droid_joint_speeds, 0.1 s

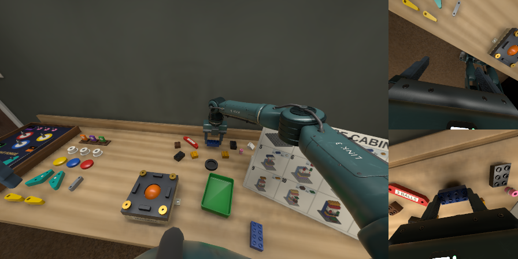R joints 87 19 -103 50 -83 77 -136, 613 -180 889, 0 0 -100, -24 -97 0, 62. L joints 154 88 -129 119 105 -109 33, 321 399 1102, 1 -1 -100, 0 -100 1, 110. Torso joints 406. Base. Camera 116 -12 1349, 80 -11 -59, -14 -99 0

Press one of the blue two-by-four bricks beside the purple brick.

[0.38, 0.08, 0.11, 0.15, 0.10, 0.39, 0.50, 0.53, 0.00, 0.00, 0.00, -0.01, 0.00, 0.00, -0.01, 0.00, 0.000, 0.000, 0.000, 0.00]
